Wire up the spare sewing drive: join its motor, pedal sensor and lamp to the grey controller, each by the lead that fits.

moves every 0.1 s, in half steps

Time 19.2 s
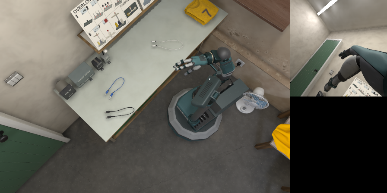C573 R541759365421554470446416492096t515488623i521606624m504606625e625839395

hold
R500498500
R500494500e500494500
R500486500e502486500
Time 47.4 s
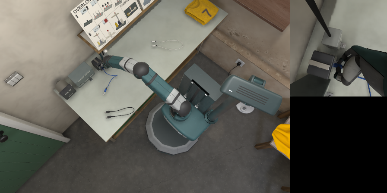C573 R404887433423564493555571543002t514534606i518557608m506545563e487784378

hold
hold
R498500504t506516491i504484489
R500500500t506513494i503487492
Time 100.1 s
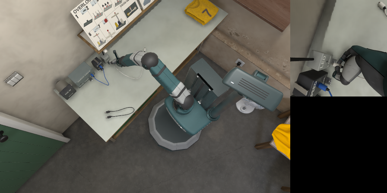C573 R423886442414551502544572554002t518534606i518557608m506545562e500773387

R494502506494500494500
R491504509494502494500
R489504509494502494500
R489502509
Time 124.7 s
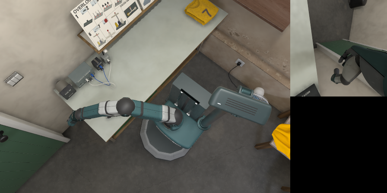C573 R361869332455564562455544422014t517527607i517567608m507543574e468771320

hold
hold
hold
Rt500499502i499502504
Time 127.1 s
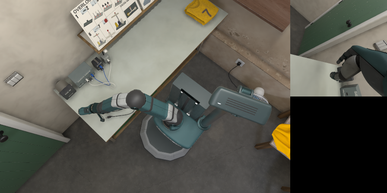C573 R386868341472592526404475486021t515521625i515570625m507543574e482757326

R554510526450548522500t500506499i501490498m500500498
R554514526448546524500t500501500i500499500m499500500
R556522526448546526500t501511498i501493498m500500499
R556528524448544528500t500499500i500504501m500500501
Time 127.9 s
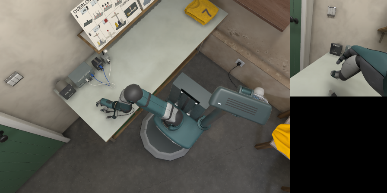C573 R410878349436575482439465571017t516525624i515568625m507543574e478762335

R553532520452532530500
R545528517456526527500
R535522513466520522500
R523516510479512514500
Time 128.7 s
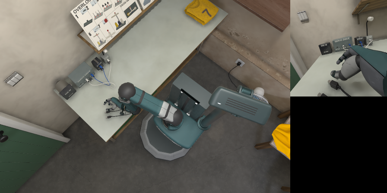C573 R419883352418552475461481590017t516525624i515568625m507543574e469776343

R502502494
R507506486500498500500
R510512479500496500500
R512518473500494500500
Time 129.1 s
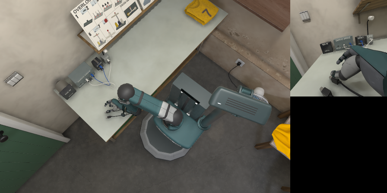C573 R421885349419552473459481589017t516525624i515568625m507543574e467777342

R512524477
R507528485500496500500
R503528492
R500526496
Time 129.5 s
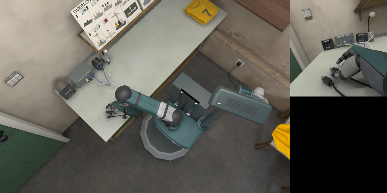C573 R422891346419552472457481588017t516525624i515568625m507543574e463784342

R500520498
R500512500
R500506500
Rt498500500
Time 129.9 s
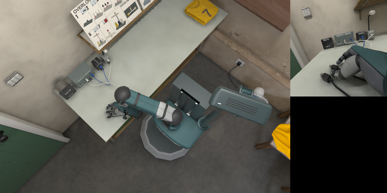C573 R422893345419552471457481588015t517526624i515568625m507543574e461787342

hold
Rt497503500i500496500
hold
Rt498503500i500496500
R500502502t497503500i500495500
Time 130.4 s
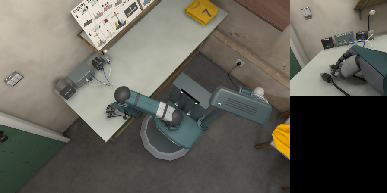C573 R422893345419552471457481588011t518529624i515565625m507543574e461787342

hold
Rt497503500i500495500
Rt498503500i501495500
Rt498503500i501495500
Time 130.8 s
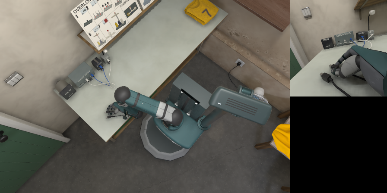C573 R422893345419552471457481588005t517531624i516559626m507543574e461788342

Rt498504500i501495500
Rt498504499i501495498m500500499
Rt498509497i501491496m500500497
Rt499513495i502487494
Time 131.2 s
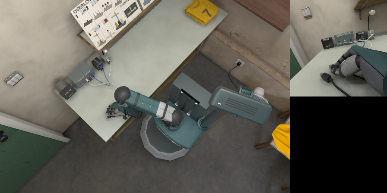C573 R422893346419552471457481588003t517533624i516557625m507543572e461788342

Rm500500497
Rt499511497i502489497m500500497
R500498502t499507498i501494498m500500497
R500494500t499505499i501495499m500500497
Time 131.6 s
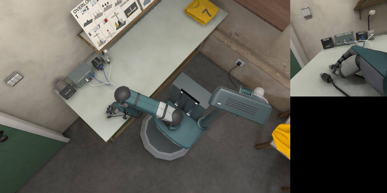C573 R422893346419552472457481588003t516533624i516557625m507544569e461787342

R498486500m500500497
R496478502m500500497
R490468503m500500497
R480456504
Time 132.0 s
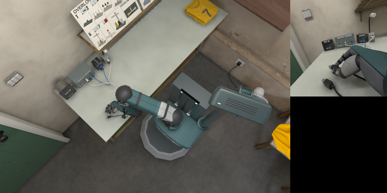C573 R421887346419552471457481588004t516532624i516558625m507544565e464782341

R469446506
R465444507
R469452508
R478466504t502506498m500501499
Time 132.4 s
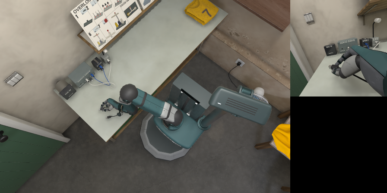C573 R414876348419552471456481588003t516532624i516558625m507544565e472770338

R486480503
R494492502500500500500
hold
hold
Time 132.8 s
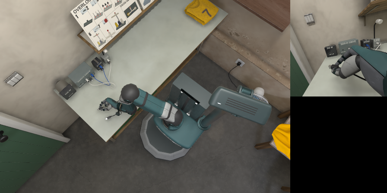C573 R413875348420552471456481588004t517533624i516558626m507545564e473767338

hold
hold
hold
hold
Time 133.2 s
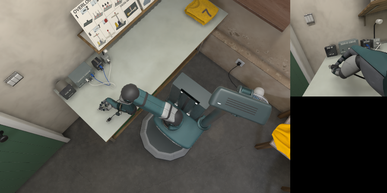C573 R413875348419552471456481588004t517533624i516558626m507545564e473767338

hold
hold
hold
hold
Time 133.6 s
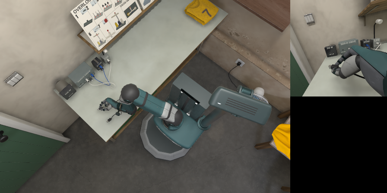C573 R413875348419552471456481588004t517533624i516558626m507545564e473767338

hold
hold
hold
R490494505492502499500t502506499
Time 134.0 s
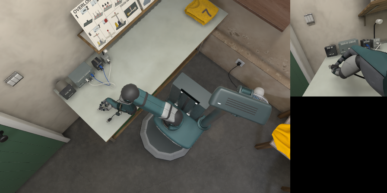C573 R412874348419551471456482588004t517533624i516558626m507545564e473767338

R477490514482506497500i500493498
R460486523468512494500t502507499
R445478532454518493500t502508498i501492497m500500499
R431472543444526492500t502510497i502491497
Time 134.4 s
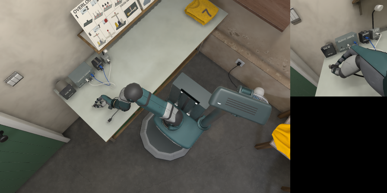C573 R402870353418546466466509594004t518533624i516557625m507545564e478763337

R422466548439530489500t502512496i502489496
R418466550439534489500t501513496i502488496
R422468548439538489500t501514495i502486494
R429480541440540493500t501516495i502484494
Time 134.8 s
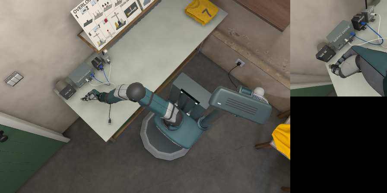C573 R383863363411535470493554584003t518534624i516557625m507545563e482759336

R435498531444542500500
R444520520445544506500
R453536508447544512500t501515495i503484494
R460550501446544518500
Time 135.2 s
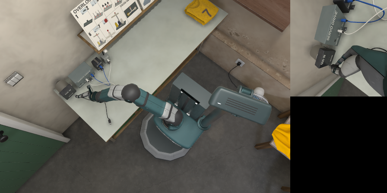C573 R371868367403520489511584553002t518534624i516557625m507545563e475766337

R464556495448544522500
R466556497452540520500t499516495i503482493
R468550500459534517500
R472540502469524512500
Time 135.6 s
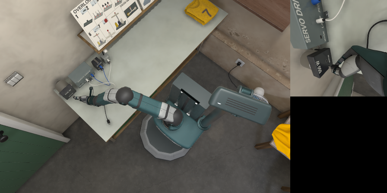C573 R363879367401505512508598518002t517534624i516557625m507545563e466777337

R478530504479516508500
R486518505490508505500t500514495i503485494
R492508505t500509498i502490497m500500499
R496504504500500500500t500507498i501492497
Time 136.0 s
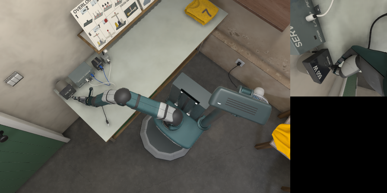C573 R360882369402503518505599511003t516533624i517557626m507545563e462783338

hold
Ri501491497
R502498500
Rt501510497i502490497m500500501
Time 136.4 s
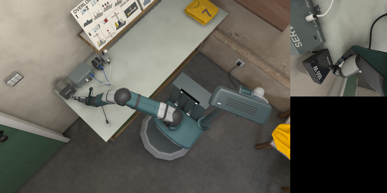C573 R360882369402503518506599512003t515533624i516557626m507545562e462783338

Rt501515495i502485494
Rt501516495i502484494
hold
hold
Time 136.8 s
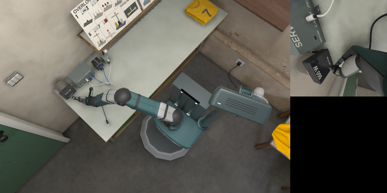C573 R360882369402503518506599512003t515533624i516557625m507545563e462783338

hold
R508500495497500492500t502513496i503487495m500500499
R519500487495498482500t502510497i502489496
R534502478494496469500t501509498i501490497
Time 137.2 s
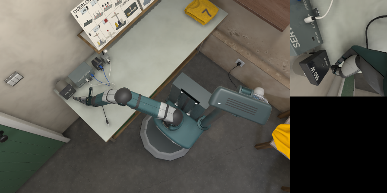C573 R364883367402513516515598509003t515533624i517557626m507545562e463781337

R546504469491496457500
R551506466490494453500
R549508466490494453500t502511497i502489496
R538512473491494459500t502512497i502488496
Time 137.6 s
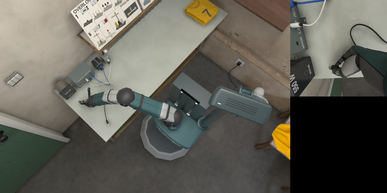C573 R375886360412546511546589504003t514533625i516557626m507545562e467774335

R527516482494494469500t502513496
R517518487497496482500i502487495
R511516493497498490500t502511497i502488496
R504512496498500494500t501507498i501492497m500500501
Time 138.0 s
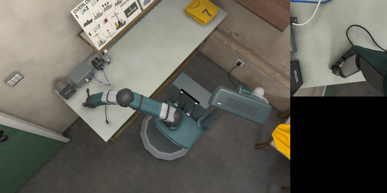C573 R378890357418557507557582503003t514533625i516557626m507545562e466775334

R502508498498500496500t501506498i501494498
Rt501504499i501497499m500500504
R500498498t501500500i500503500m499499504
R502494500t501497500i499507500m499498508
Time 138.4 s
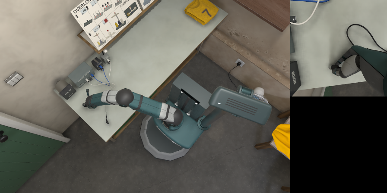C573 R378890357419558507558581503005t515532625i516559626m506544566e466776334

R508494505500500500500t501496500i499507499m499499508
R515496509m500500506
R523494510500502500500t500496500i500504500m500501503
R523476508500500500500m500500502
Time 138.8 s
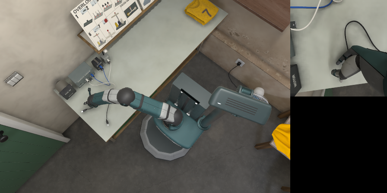C573 R382889359419558508558581502012t515528624i516566625m506544573e468773335

R520460506502494500500t500496500i500504500m500500501
R516454501506482498500
R510456499510472499500
R504468494516456501500
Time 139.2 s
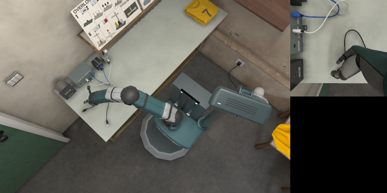C573 R385879358418558498557581517016t515525624i516569625m506543574e474766334

R499480490522444502500
R495486490524438502500
R495488490526436500500
R495488488526436500500
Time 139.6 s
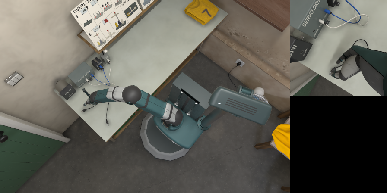C573 R385876355426561471539574555017t515525624i516569625m506543574e476764334

R493486487528436502500
R491486485528436502500
R491486485530436500500
R491486483530436500500
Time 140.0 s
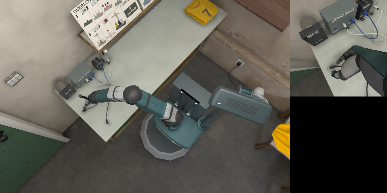C573 R383873351445569453504558581017t515525624i516569625m506543574e477762334

R491486483530438500500
R491486481532438500500
R489486481532438500500
R491488483526450500500
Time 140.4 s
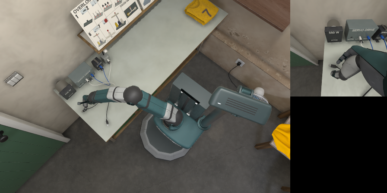C573 R382871348468581451464538585017t515525624i516569625m506543574e478762333

R495492488518464499500
R499496492510482499500
hold
R500498498500500500500
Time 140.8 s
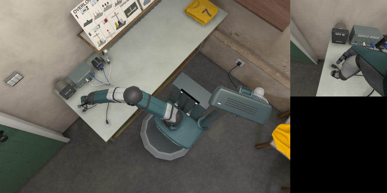C573 R382870346474584453454533583017t515525624i516569625m506543574e478761332

hold
R500500500
hold
B504500500
B514500500
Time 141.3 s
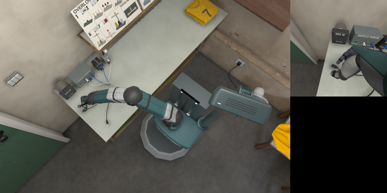C573 R382870346474584453454533583017t515525624i516569625m506543574e477761332

B527500500
B540500501
B550500501
B557500501
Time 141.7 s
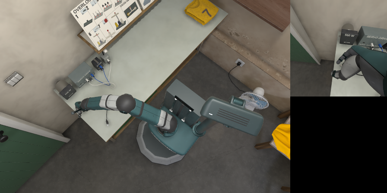C573 R371870334474584452454533583017t515525624i516569625m506543574e467761319

B559500500
B557500500
B551500501
B541500501
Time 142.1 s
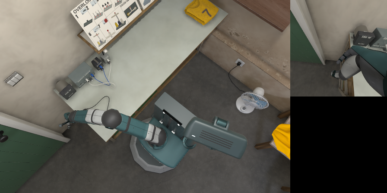C573 R355870315474584453454533583017t515525624i516569625m506543574e450761301

B529500500
B515500500
hold
hold
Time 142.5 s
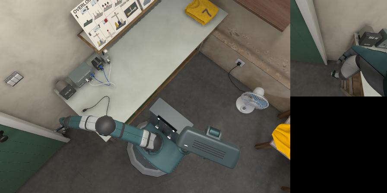C573 R349870308474584453454533583017t515525624i516569625m506543574e445761294

hold
hold
R510500503496504494500
R523500508493510487500
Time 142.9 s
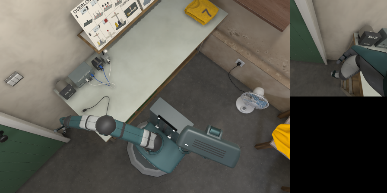C573 R350870309475584452456534583017t515525624i516569625m506543574e445761295

R539502513488518477500
R555506516482526467500
R569506519479534458500
R581506522478540450500
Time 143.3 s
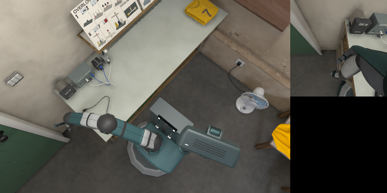C573 R362871312484582445482552584017t515525624i516569625m506543574e447760297

R584506524480542446500
R586506525482544446500
R587508523484544445500
R587508523486544443500
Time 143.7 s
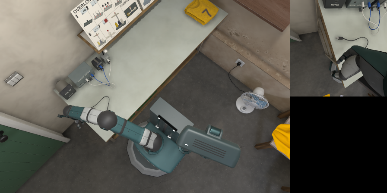C573 R382872317496578437532560573017t515525624i516569625m506543574e446763302

R585508522488544441500
R585508520490544441500
R587508519491542439500
R587508519493540439500
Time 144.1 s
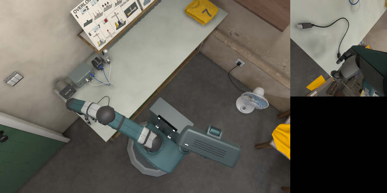C573 R401873322507572431576541550017t515525624i516569625m506543574e443769310

R585510520493540437500
R583510520495536437500
R573510518494532443500
R561508513496524452500
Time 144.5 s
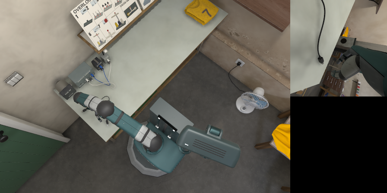C573 R420875326517563424597503524017t515525624i516569625m506543574e441779320

R545506509497518466500
R528504506498510478500
R514502501499504488500
hold
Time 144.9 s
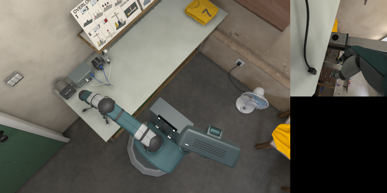C573 R427876328521558422598485515017t515525624i516569625m506543574e440784325

hold
hold
R494504498
R490512497500498500500
